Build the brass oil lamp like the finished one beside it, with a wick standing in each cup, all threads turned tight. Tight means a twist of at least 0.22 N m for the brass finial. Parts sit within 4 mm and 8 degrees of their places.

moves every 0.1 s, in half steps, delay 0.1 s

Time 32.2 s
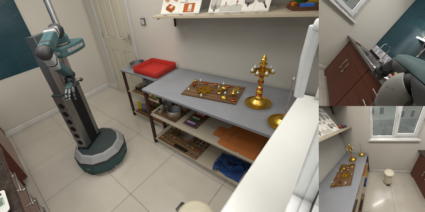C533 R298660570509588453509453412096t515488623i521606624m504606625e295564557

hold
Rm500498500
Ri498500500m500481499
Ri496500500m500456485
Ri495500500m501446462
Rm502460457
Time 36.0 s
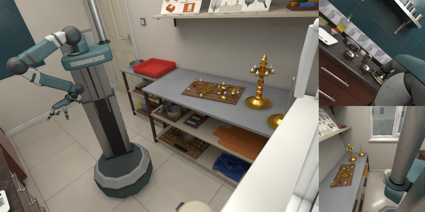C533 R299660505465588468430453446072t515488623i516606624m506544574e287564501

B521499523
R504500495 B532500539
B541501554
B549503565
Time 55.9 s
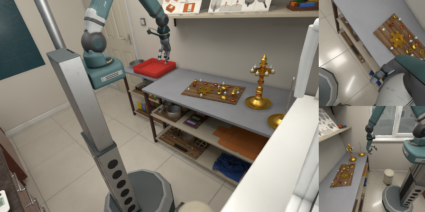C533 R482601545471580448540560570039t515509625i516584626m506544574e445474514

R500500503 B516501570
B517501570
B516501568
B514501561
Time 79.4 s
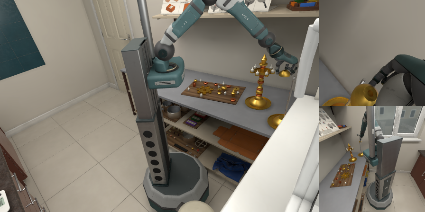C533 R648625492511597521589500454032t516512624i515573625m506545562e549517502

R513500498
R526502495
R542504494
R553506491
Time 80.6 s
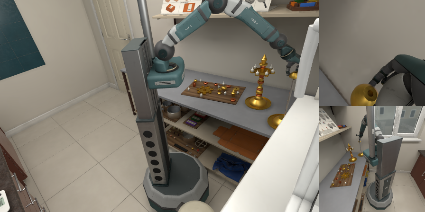C533 R661629490511597521589500454032t516512624i515573625m506545562e558527501

hold
hold
Rt499512499
hold
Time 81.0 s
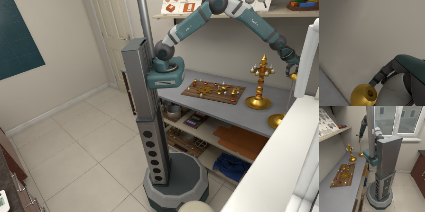C533 R661630490511597521589500454032t516512624i515573625m506545562e558528501

R499500498
R499514498
R499530498502502499500
R499552498505508496500
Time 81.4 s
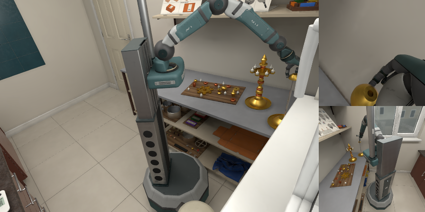C533 R661633490512597522589500454032t515512624i515573625m506545562e559529501

R496574498509512496500
R497600500
R500616503503504500500t501511499i501494499
R502622503t501508499i500495499
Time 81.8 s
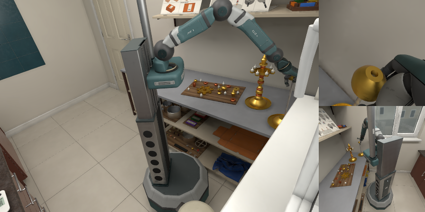C533 R661651490515596525585500448016t515523623i516562623m506545562e565540499

R500612503t501503500i500498500m500500501
R502578499t500503500i500497500m500500501
Rt500504500i500496500
R495500494t499498501i498506502m500499503
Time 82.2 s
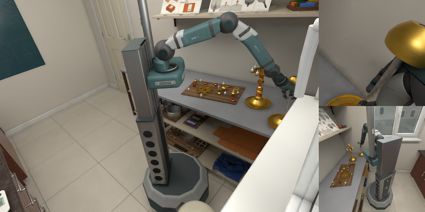C533 R661667491515596526586500448008t516528623i516558623m506545563e569551499

Rt499502501i499502502m500499512
Rt500503501i500500502m500499511
Rt500505500
Rt500505500i501494500
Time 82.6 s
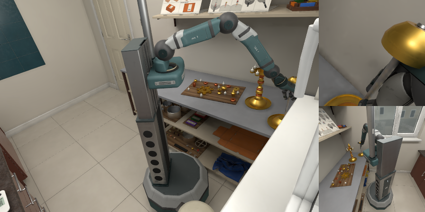C533 R661667491515595525585500448006t515531624i516560626m506543574e569551499

R500500500500500500500t500505500i501494500
Rt500502500i501494500
Rt500501500i500495500
Rt500504499i500496498m500500499
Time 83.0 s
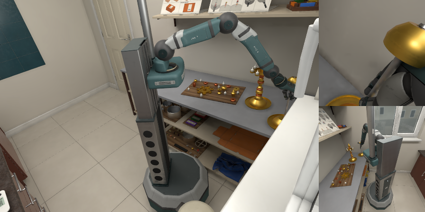C533 R661667491516595526585500448001t515533625i517554626m506543574e569551499

R499498496t501508497i501493496m500500497
Ri500497498
Rt500503499i500504499m500500499
Rt499496500i499512500m500500502
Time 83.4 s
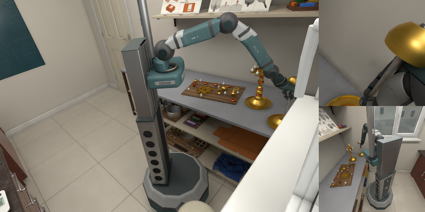C533 R661667491516595526585500448000t516535624i517551624m506543572e569551499

Rt499492501i499515501
Rt499492500i499512501m500500502
Ri499506501
Rt499499500
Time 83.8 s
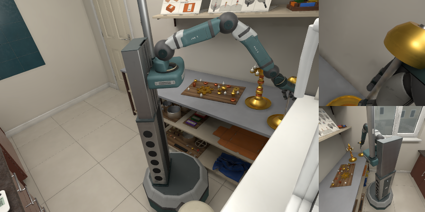C533 R661667491516595526585499448013t515527624i516566625m506543574e569551499

hold
R499502498
R498512497
R498520497t501500500
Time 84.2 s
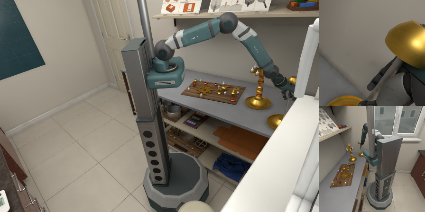C533 R661668491516595526585499448013t515527624i515567626m506543574e570552499

R498524497
R496520498498498501500
hold
hold
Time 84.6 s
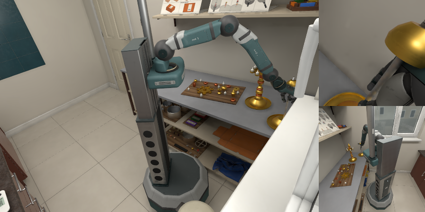C533 R660672491515596525586499449013t515527624i515567626m506543574e570555499

hold
hold
R495510496503502500500t500496500i500503500
R492522496503504500500t500485500i500515500
R494532495502504499500t500473500i500527500
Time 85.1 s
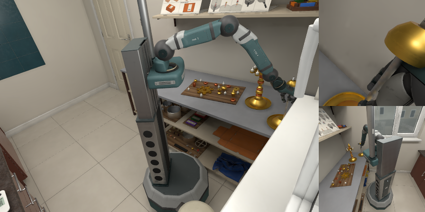C533 R660673490516595526585500448016t515525624i515568626m506543574e571556498

R496534495
R499536498
R499536498
R503534498500502500500
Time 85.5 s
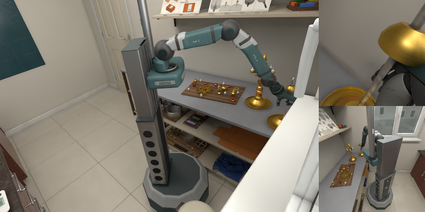C533 R659681490517595526585500447053t515500624i515594626m506543574e572563498

R505534494502502499500
R505536494502502499500
R507534492502502499500
R507530490502504499500
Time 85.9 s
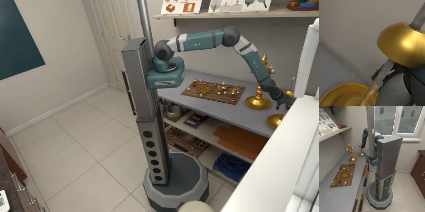C533 R660689490518595527584500445054t515499624i515594626m506543574e573571498

R509526488502504499500
R509524488502504499500
R511522487502504499500
R511520484502504499500
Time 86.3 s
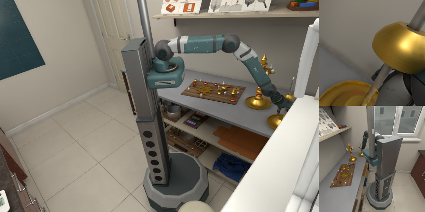C533 R662695488520594528582500443054t515499624i515594626m506543574e573578497

R509518486502506499500
R506514488502504499500
R504506492502504499500
R501502494502504499500
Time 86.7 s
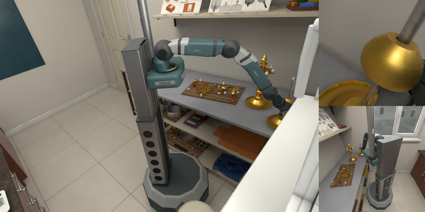C533 R664698486522593529580500440054t515499624i515594626m506543574e573583496

R498500494502504499500
R498500494502504499500
R498500494502504499500
R496500495502504499500
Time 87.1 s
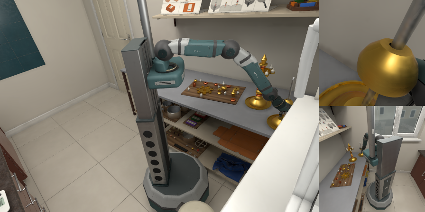C533 R665698486524592530578500438054t515499624i515594626m506543574e573583496

R498498497503504498500
Rt499500501
R499498498502502499500
R497500500503504498500
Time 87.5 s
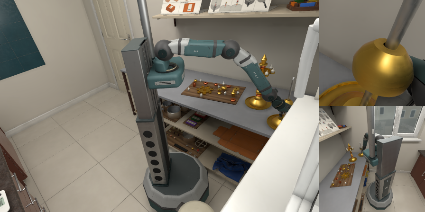C533 R664698485526591531577500436055t515499625i515594626m506543574e573583496

R497500500503504498500
R499500498t501500500
R499498498502502499500t501500499
R499498498503504498500
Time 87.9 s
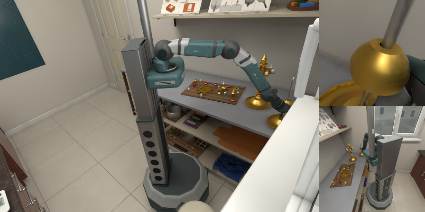C533 R664699485528591532576500434054t515499625i515594626m506543574e573583495

R499498498503504498500
R498500497503504498500
hold
hold
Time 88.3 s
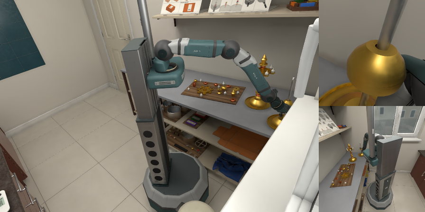C533 R664699485531589533573500432054t515499624i515594626m506543574e572583495

hold
R499500498502502499500
hold
R499498498503504498500
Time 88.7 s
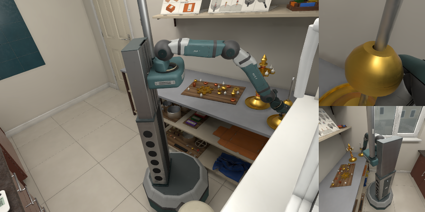C533 R664699485532589534573500431054t515499624i515594626m506543574e572583495

R499498498
R496500498502502496500t501500500
R496500498502502496500
R499500498503504498500
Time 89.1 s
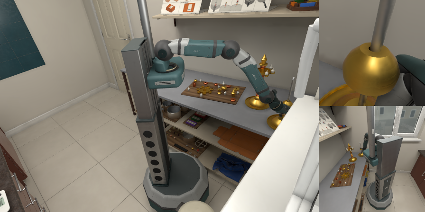C533 R664699485535587534571499430054t515499624i515594626m506543574e572583495

hold
R499500498502502499500
R498498497502502499500
R498500497503504498500
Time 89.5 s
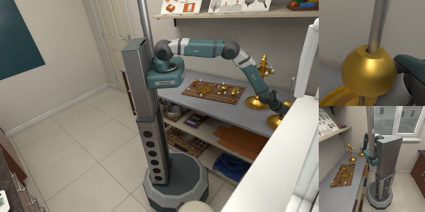C533 R664699485537586535570500428054t515499624i515594626m506543574e572583495

R498500497503504498500
R498500497502502499500
R499498498502502499500
R499500498503504498500t500500501
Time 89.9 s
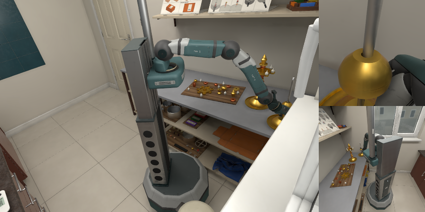C533 R663699484539585536568500427054t515499624i515594626m506543574e572583495

R498500497
R498500497502502499500
R498500497502502496500
R496500495t500500499
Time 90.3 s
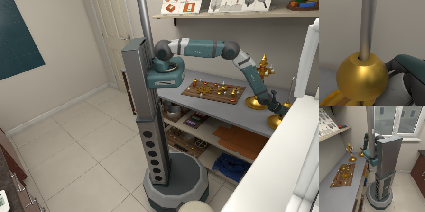C533 R663699484542583537566500425054t515499625i515594626m506543574e572584495

R494500492502502499500
R491500492501502502500
R491500492501502502500
R491500492
